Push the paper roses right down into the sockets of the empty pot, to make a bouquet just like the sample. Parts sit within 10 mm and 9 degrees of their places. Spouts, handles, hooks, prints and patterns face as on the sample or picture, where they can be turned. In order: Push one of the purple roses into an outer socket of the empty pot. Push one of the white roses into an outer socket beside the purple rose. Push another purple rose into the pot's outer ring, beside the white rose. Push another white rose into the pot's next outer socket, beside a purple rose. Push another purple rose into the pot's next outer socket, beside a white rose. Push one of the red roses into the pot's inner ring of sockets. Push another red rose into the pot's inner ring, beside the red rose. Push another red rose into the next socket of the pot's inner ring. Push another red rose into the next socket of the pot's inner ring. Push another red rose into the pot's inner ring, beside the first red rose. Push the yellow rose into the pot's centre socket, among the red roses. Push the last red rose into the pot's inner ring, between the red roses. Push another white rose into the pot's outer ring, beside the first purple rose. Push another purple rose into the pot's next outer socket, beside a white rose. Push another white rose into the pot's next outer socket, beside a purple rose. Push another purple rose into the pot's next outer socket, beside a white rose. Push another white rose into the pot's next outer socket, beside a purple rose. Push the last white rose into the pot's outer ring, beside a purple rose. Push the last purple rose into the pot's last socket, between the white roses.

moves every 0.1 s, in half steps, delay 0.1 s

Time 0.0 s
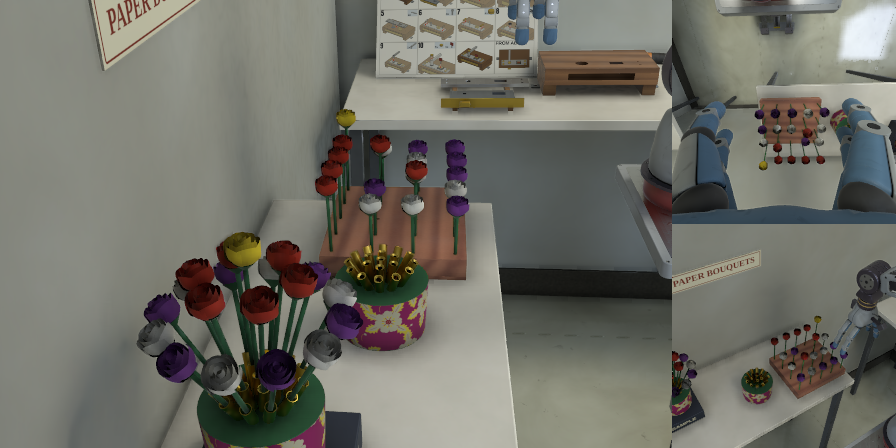C528 R562567524501600499488500401126t518426647i518574647m482574647r482426647e654486531

hold
R494502504t500504500i500496500m500496500r500504500
R482506512502504502500t500507500i500493500m500493500r500507500
R464514523504508506500t500510500i500490500m500490500r500510500
R449522535504512512500t500510500i500490500m500490500r500510500
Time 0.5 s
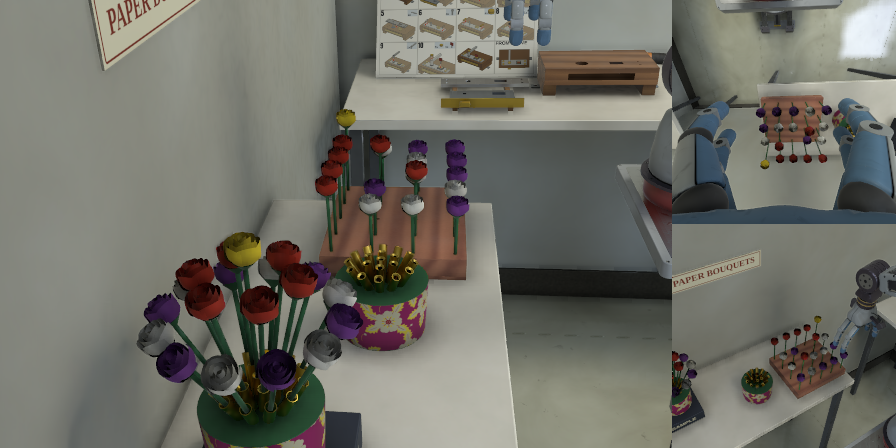C528 R559568526500600500486500401120t518432647i518568647m482568647r482432647e653485531

R437528545506518516500t500508500i500490500m500490500r500510500
R431532547510524520500t500506500i500490500m500490500r500510500
R431536545510526522500t500505500i500489500m500489500r500511500
R435540543510526524500t500506500i500489500m500489500r500511500
